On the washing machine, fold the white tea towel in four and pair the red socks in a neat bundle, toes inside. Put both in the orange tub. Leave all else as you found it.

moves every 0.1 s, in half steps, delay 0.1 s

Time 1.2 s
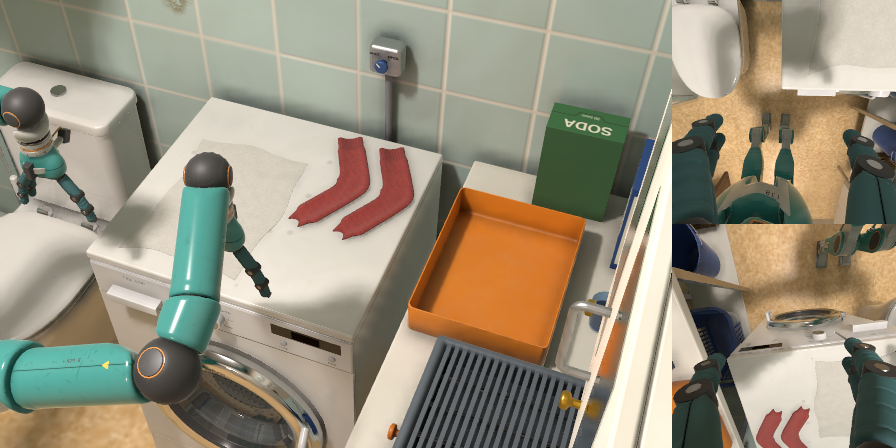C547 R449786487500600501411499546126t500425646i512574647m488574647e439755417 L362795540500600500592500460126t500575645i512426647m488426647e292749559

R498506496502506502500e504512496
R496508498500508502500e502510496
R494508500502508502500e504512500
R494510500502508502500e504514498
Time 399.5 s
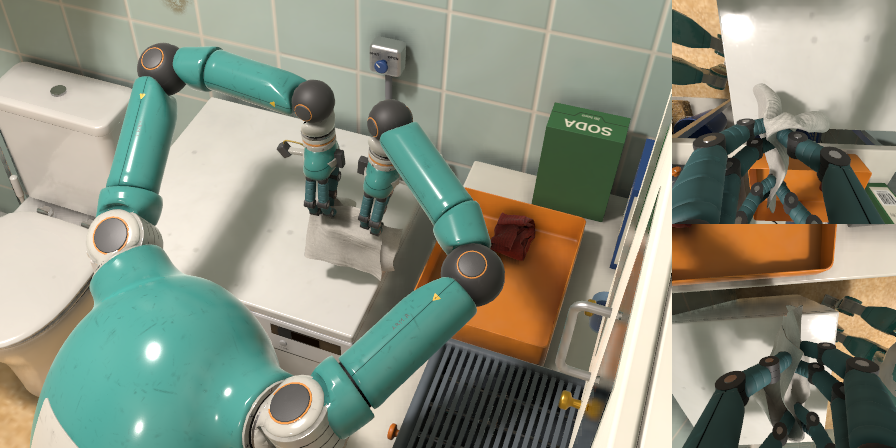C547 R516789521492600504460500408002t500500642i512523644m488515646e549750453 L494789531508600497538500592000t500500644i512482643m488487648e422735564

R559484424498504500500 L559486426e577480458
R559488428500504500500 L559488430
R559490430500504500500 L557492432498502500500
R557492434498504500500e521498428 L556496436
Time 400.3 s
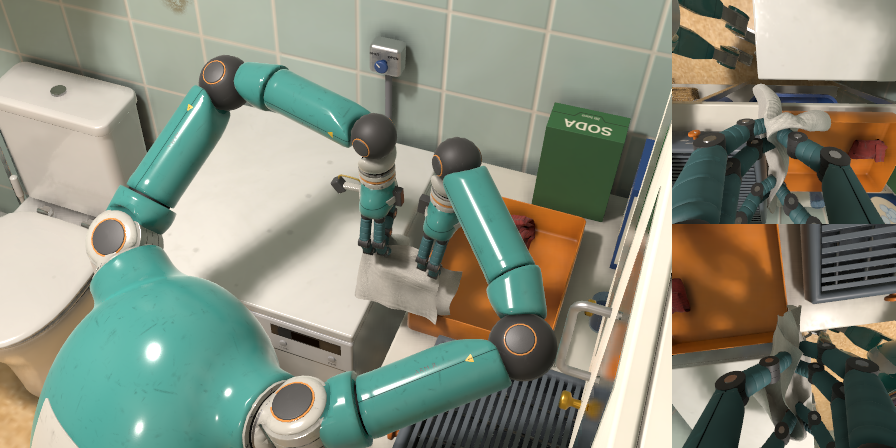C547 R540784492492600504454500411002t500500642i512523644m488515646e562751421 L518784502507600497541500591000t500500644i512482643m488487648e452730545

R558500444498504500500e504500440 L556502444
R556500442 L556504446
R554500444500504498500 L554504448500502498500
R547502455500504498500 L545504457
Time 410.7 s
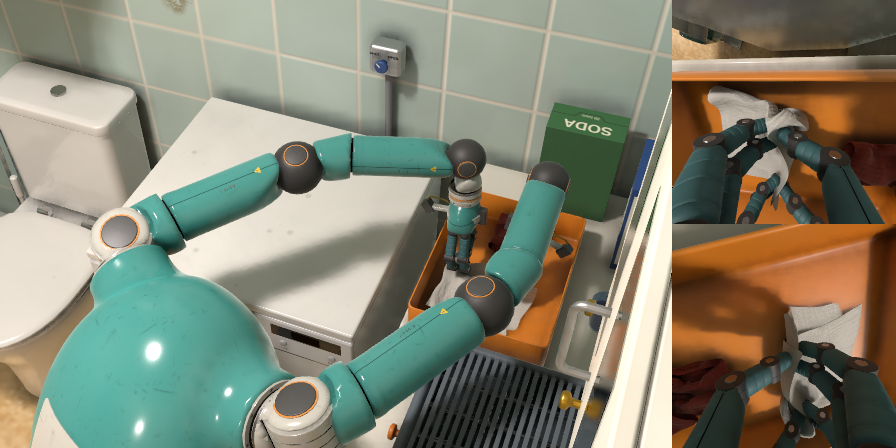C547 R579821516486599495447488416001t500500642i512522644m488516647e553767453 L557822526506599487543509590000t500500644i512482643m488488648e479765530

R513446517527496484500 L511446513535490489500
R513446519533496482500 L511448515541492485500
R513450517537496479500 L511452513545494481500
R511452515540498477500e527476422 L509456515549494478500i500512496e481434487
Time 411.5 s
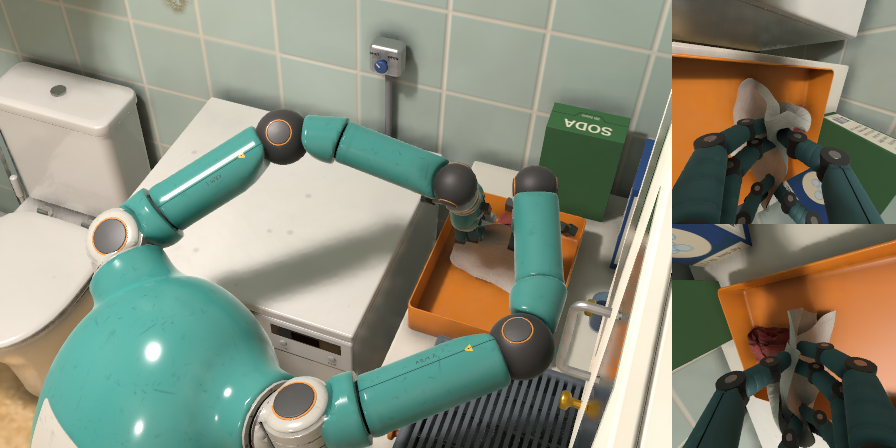C547 R585801524515587547458548423001t500500642i512521644m488515647e563758424 L562802534530579554526439575000t500500643i512482644m488487648e474741523

R507492512521498490500 L507492512527498488500
Lt500474482
hold
L498502502
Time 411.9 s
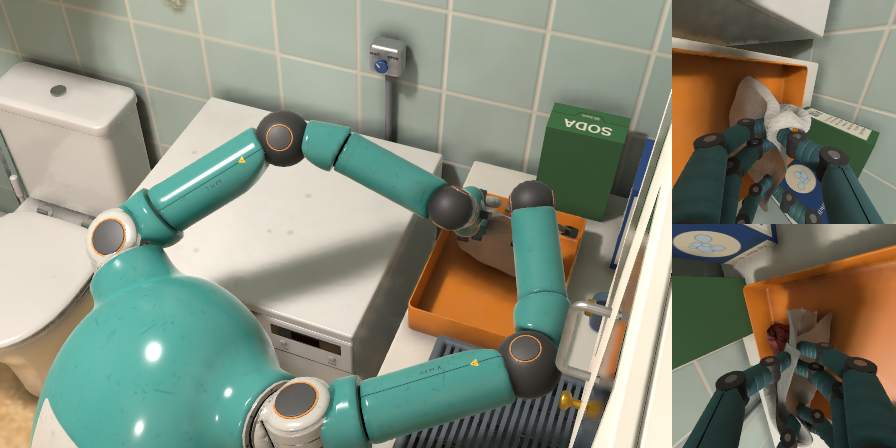C547 R586800526518582554461557428001t500500642i512521644m488515647e564759421 L563800535533570563522429567000t500499644i512482644m488487648e475740521

R500500500
hold
hold
hold
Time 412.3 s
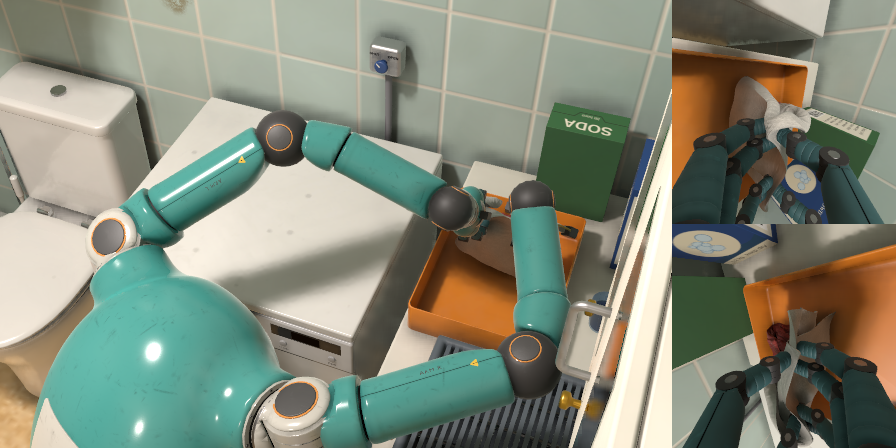C547 R586800526518582554460557428001t500500642i512521644m488515647e564759421 L563800535533570563522429567000t500499644i512482644m488487648e475740521

hold
R500500500
hold
hold
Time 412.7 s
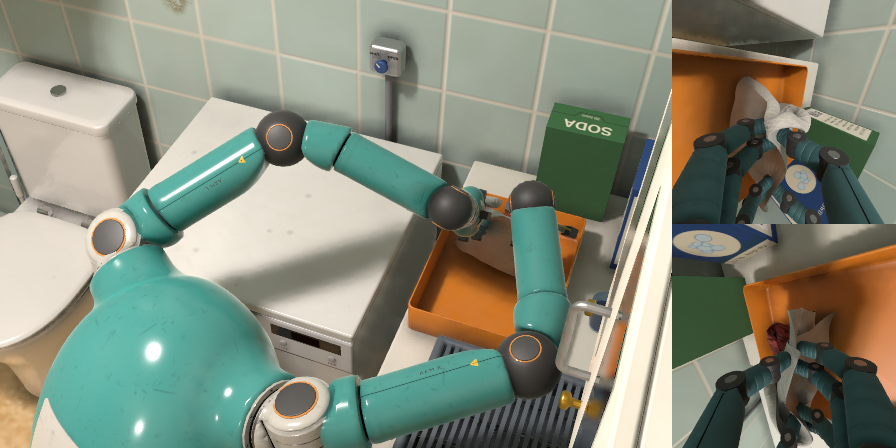C547 R586800526518582554460557428001t500500642i512521644m488515647e564759421 L563800535533570563522429567000t500499644i512482644m488487648e475740521

hold
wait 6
R495516490502498500500 L495518490500498500500
R490532477 L488534479
R487538463498498502500 L483538465496500502500
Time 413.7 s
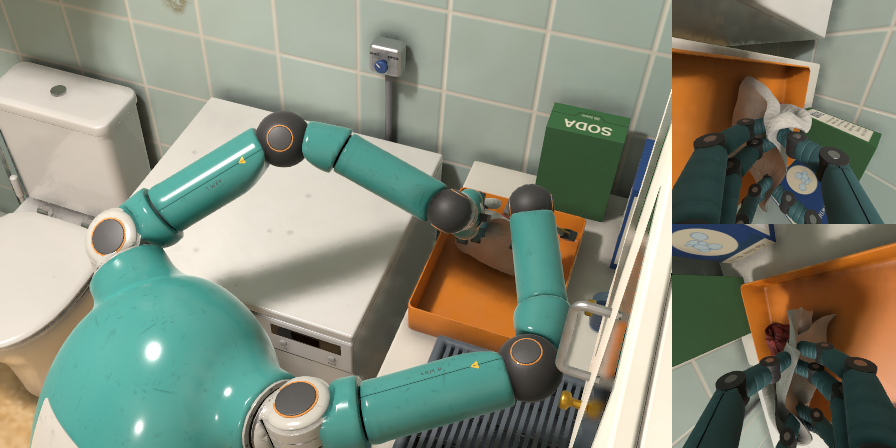C547 R585803524518582555461557428001t500500642i512521644m488515647e565760418 L562804533533570563522429567000t500499644i512482644m488487648e476740520

R483534455494498502500 L481532457492500505500
R478532447492498505500 L478532449486500505500
R478534441488500505500 L476534446482500507500
R478536445486500507500e498498468 L476534448479502510500
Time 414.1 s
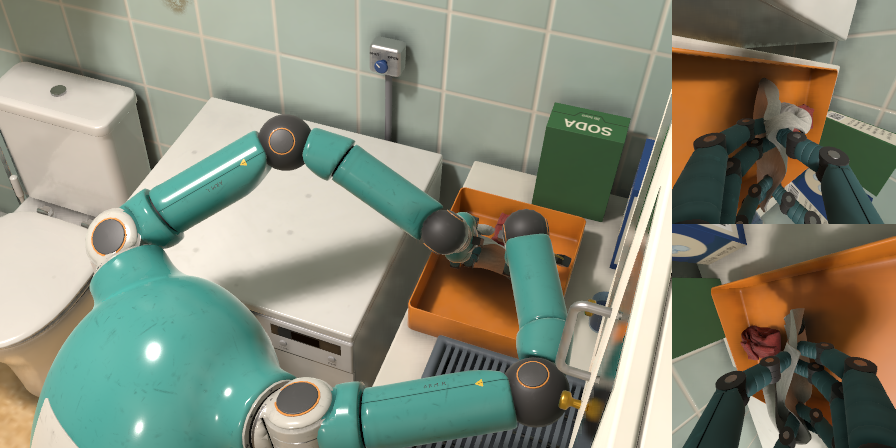C547 R581809514515584552460553425001t500500642i512521644m488515647e565761411 L558810524531576558524435572000t500499644i512482644m488486649e476741520

R480538451482498507500e496496478 L478538451475502512500
R483540457481498509500 L483538461469502514500
R485542461479498510500 L484542467467502514500
R490538469481498509500 L488536473469502512500
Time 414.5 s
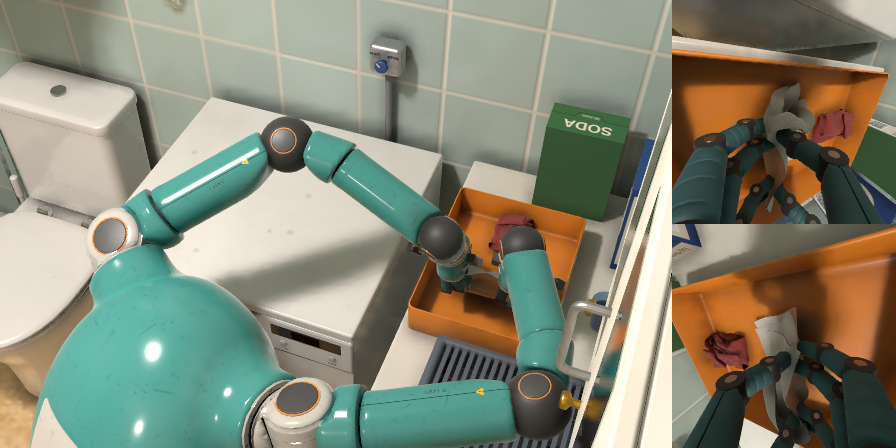C547 R577817504510591541459541419001t500500642i512521644m488515647e565761406 L554818513525588541530453583000t500499644i512482644m488486648e477744522

R490536477483498509500 L490536479473502512500
R493534480482498507500 L491532485477502510500
R495530484484498507500 L493530486478502508500
R497518492 L495518492486502505500
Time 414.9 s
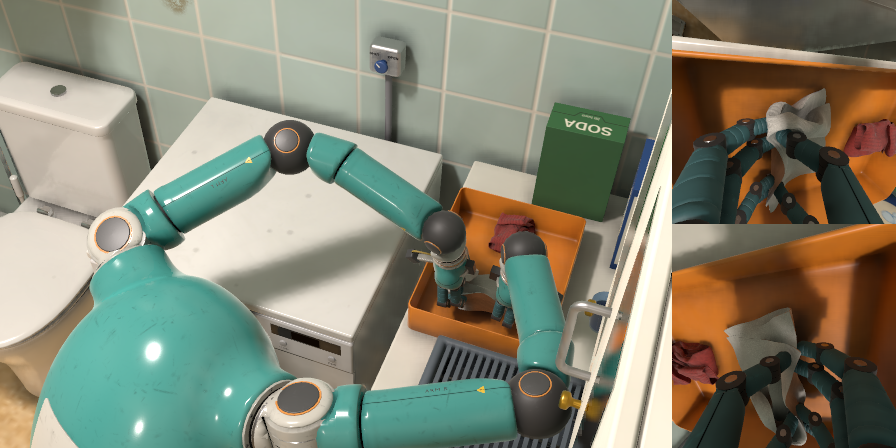C547 R575825499504596529458528414001t500500642i512521644m488515647e566763408 L552825508519595524535471589000t500499644i512482644m488487648e477750527

R500508498496500500500 L498508498494500502500
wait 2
R502502500
Rt500523485m500473488 Lm500532484
Rt500512492i500490497m500481492 Lt500486490i500508498m500523490
Rt500491500i500497500m500497497 Lt500508499i500500501m500504496
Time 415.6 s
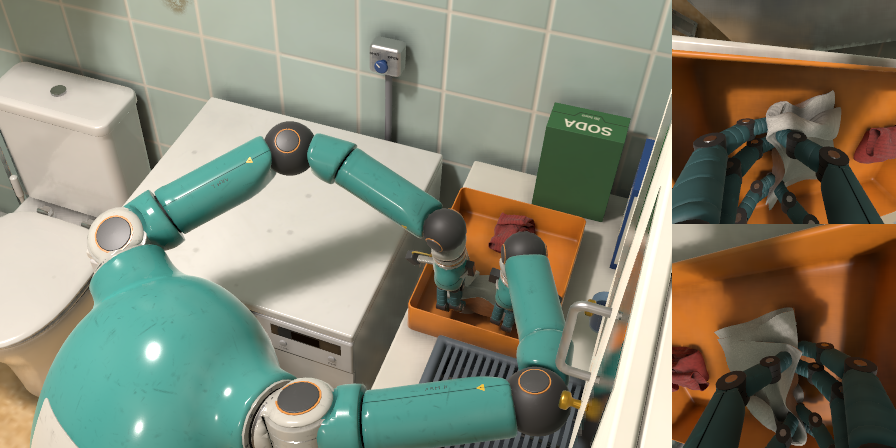C547 R575826498503596526458525413001t500500642i512521645m488515647e566763409 L552826507518596520535475590000t500499644i512482644m488487648e477752528

Rt500476503i500503502m500509499 Lt500525502i500494503m500490498
Rt500474503i500504502m500512500 Lt500526502i500493502m500487498
Lt500520501m500487500
Rt500492501m500505501 Lt500508500i500498500m500494500
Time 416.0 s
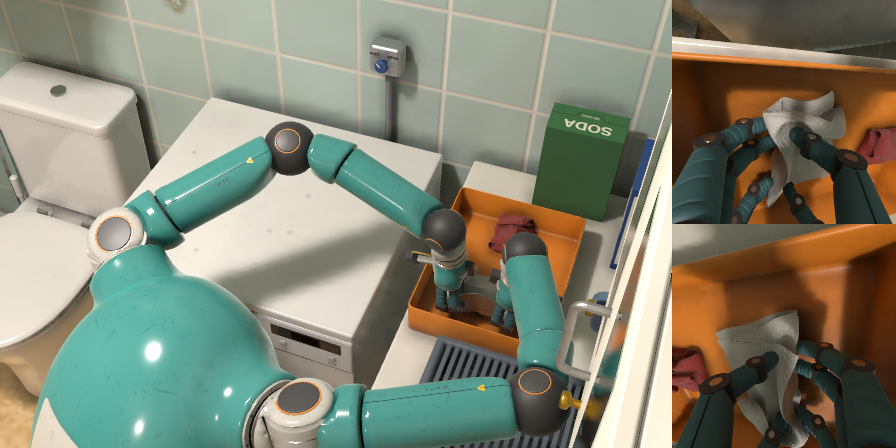C547 R575827498503597526458525413024t500481645i512523646m488520646e566763409 L552827508517597520535475590023t500519645i512477646m488481646e477752528

Rt500499500 Lt500501500
R500498500 L500498500
R502486498 L502486498t500498500i500502500m500502500
R504470496 L504470496500500502500t500495499i500505499m500505499
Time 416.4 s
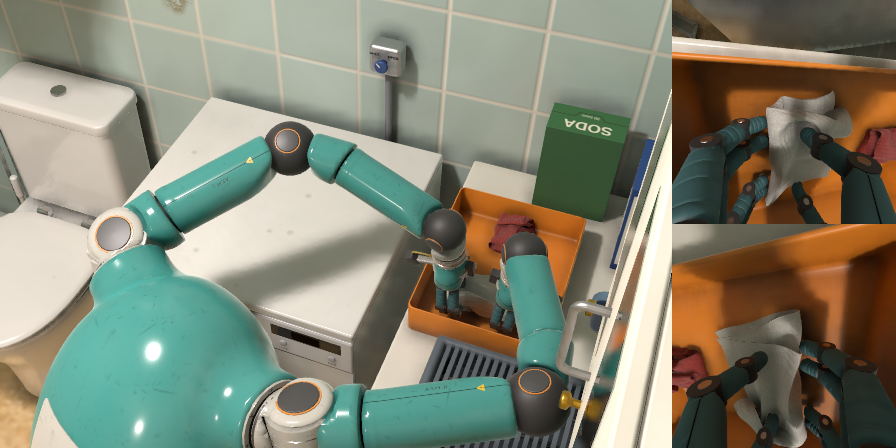C547 R575826498503597526458525413034t500474645i512525647m488526647e566763409 L552827508517597520535476590034t500526645i512475646m488475646e477752528

R503454492 L505454492t500493498i500507499m500506499
R503442490502500500500e493472486 L505444490502500500500t500501500i500498500m500498500
R503432488504500500500 L503434486504500498500t500504501m500496501
R505422486506500498500 L503422484506500498500
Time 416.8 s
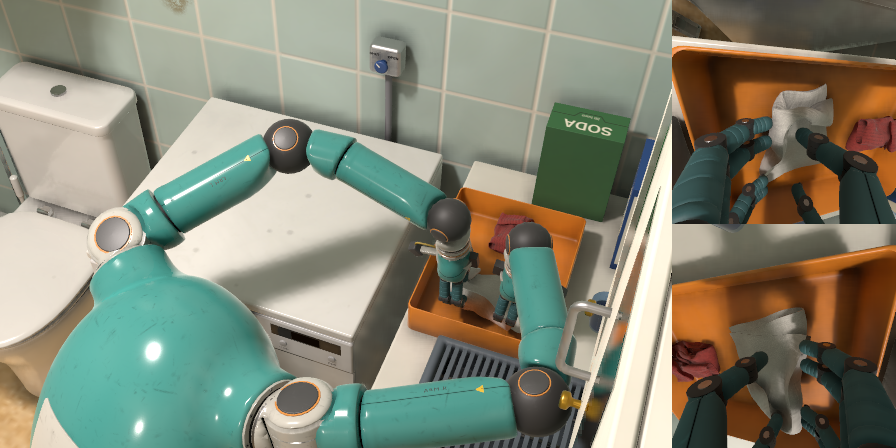C547 R576818496503596527458525413034t500474645i512525647m488526647e565760407 L553818506516597520535475590025t500522644i512479646m488479646e476748526

R501416482508502495500 L501414480508500497500
R498416478508502495500 L500414478510500495500
R499430480508500497500 L499430482510500495500
R499450488506500498500 L499452488506500498500
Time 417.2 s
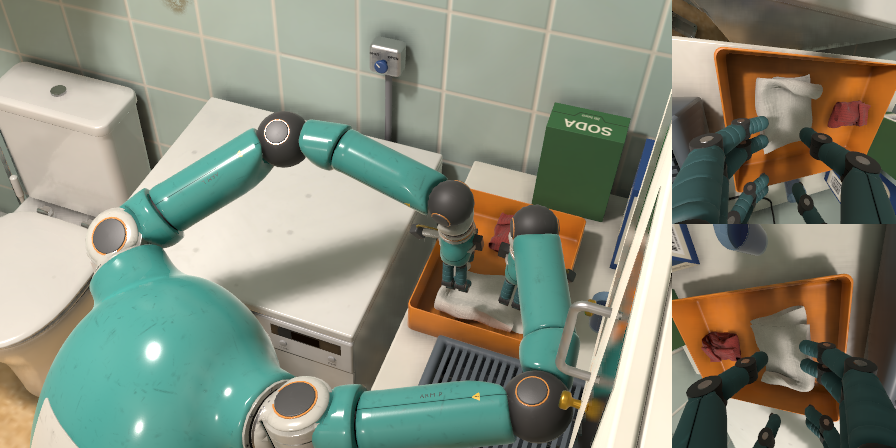C547 R576798492506594532458532415034t500474645i512525647m488526647e563753399 L553798502520595526534468588033t500526645i512475646m488475647e475738519

R500474494 L500476494
hold
hold
hold
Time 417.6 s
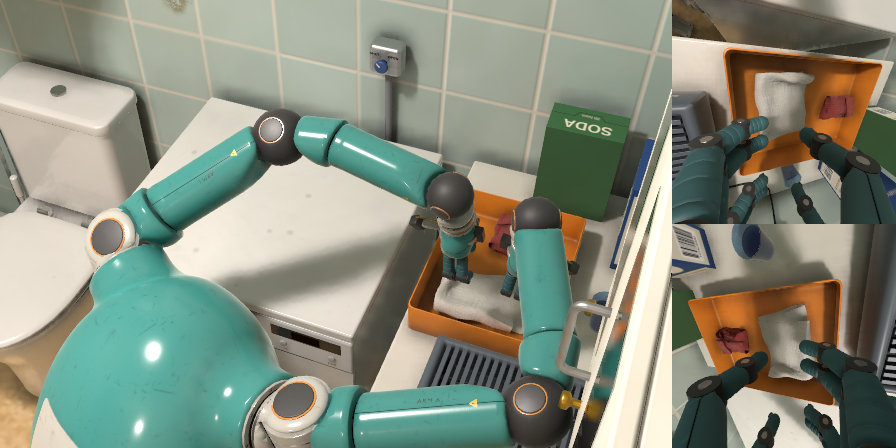C547 R576793491507594534458534416034t500474645i512525647m488526647e562752398 L553793501520594528534467588033t500526645i512475646m488475647e474736518

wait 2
L500500500
hold
R492498503t500491500i500509500m500508500 L488498501t500509500i500491500m500491500
R476492506t500483500i500517500m500517500e496488502 L468494504t500518500i500483500m500483500e477474520
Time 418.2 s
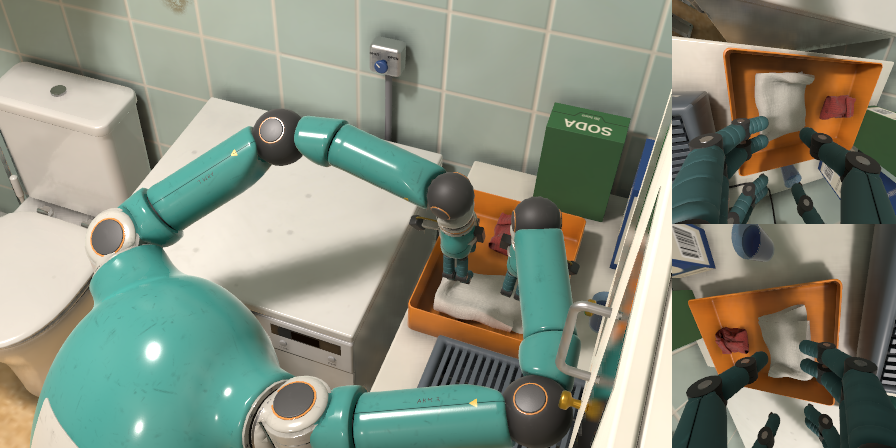C547 R576793491507594534458534416034t500474645i512525647m488526647e562752398 L553793501520594528534467588033t500526645i512475646m488475647e474736518

R457486511t500484500i500516500m500516500 L445486510i500484500m500484500
R441480514i500511500 L423480512t500510500
R433480515 L413480514m500495500
R431478517 L409480515
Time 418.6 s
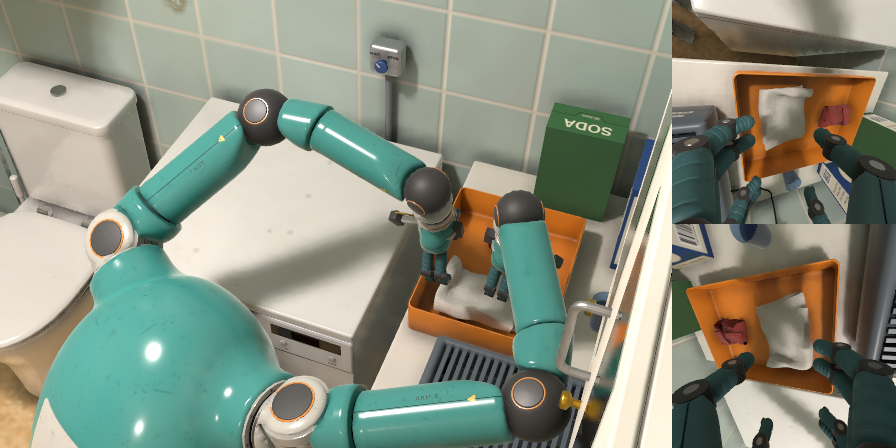C547 R568790493507594534458534416066t500457645i512541647m488541647e562750400 L542791502520594528534467588066t500543645i512459646m488459647e467729525

R431478517 L409482513
R431478515 L409480513e446486552
R433478515 L411480514502498502500e447494550
R435480517e492478527 L415482514e449500548
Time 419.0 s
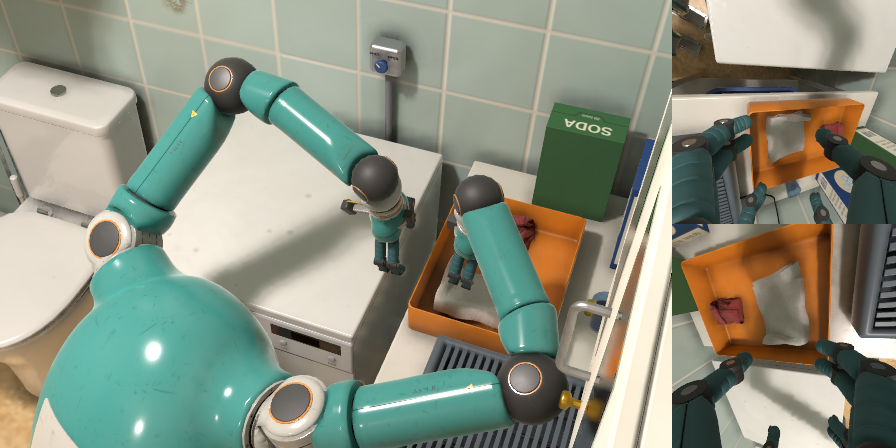C547 R553786496507594534458534416069t500456645i512543647m488543647e561747404 L522787505521594528534467588069t500544645i512458646m488457647e453723536

R443484514e492478525 L427486511e457506543
R457486509 L444488508
R474492506 L466494504
L486496501
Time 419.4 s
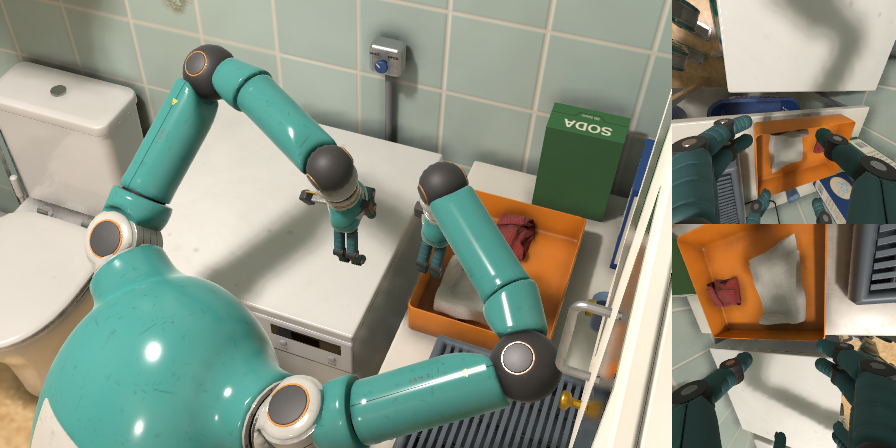C547 R540782499507594534458534416069t500456645i512543647m488543647e559742410 L505783507520594528534466588069t500544645i512458646m488457647e443723545

L498500500500500500500
L502500500
hold
hold
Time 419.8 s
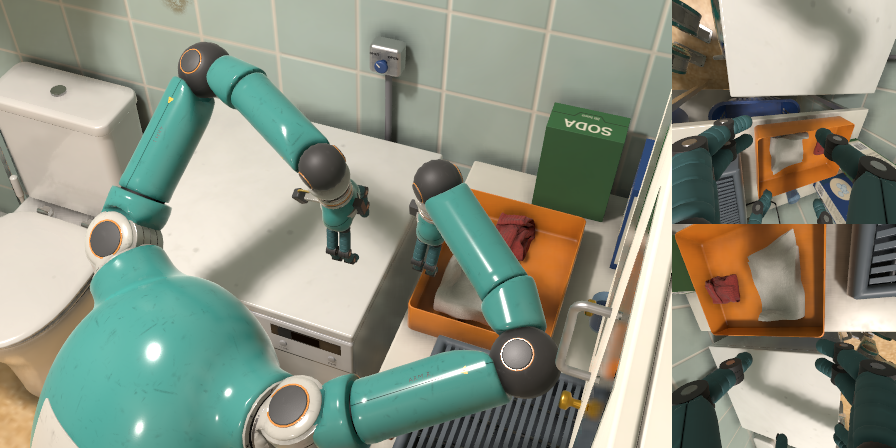C547 R539782499507594534458534416069t500456645i512543647m488543647e559742411 L505783507520594528534466588069t500544645i512458646m488457647e442723546

hold
hold
hold
hold
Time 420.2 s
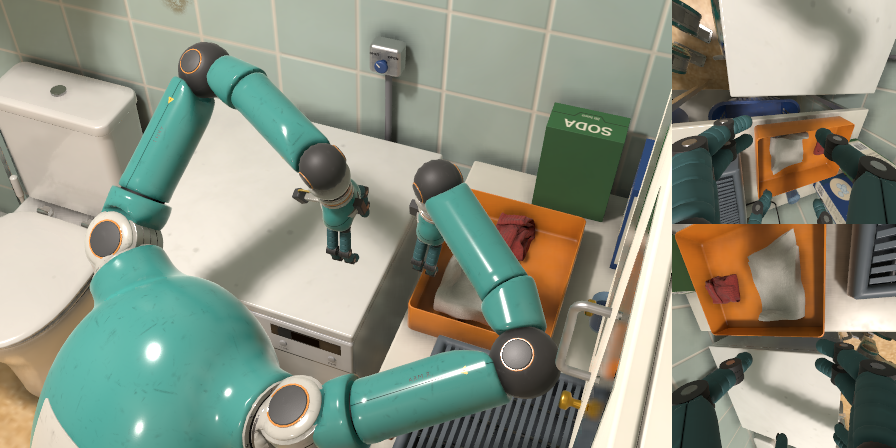C547 R539782499507594534458534416069t500456645i512543647m488543647e559742410 L505783507520594528534466588069t500544645i512458646m488457647e442723546

hold
hold
hold
hold
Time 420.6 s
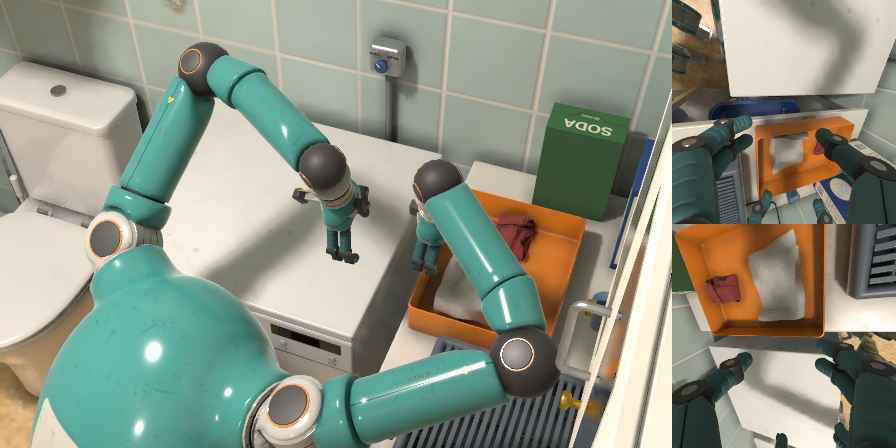C547 R539782499507594534458534416069t500456645i512543647m488543647e559742410 L505783507520594528534466588069t500544645i512458646m488457647e442723546

done
